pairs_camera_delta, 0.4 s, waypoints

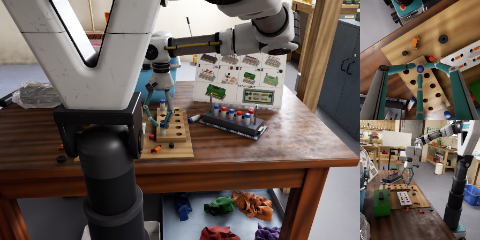R -63 13 1065, 0 88 47, -57 -39 73, 31, tips 0 -21 199, 19 11 200, -19 11 200. Base. Camera 596, 0 -88 -47

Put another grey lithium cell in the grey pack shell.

position x=+0 y=+6 z=+3 rotation rx=+0.0 ry=+0.0 rz=+0.0 grip=-1 thumb thumb_x=+0 thumb_y=+1 thumb_z=+0 index index_x=-1 index_y=-1 index_z=+0 middle middle_x=+1 middle_y=-1 middle_z=+0
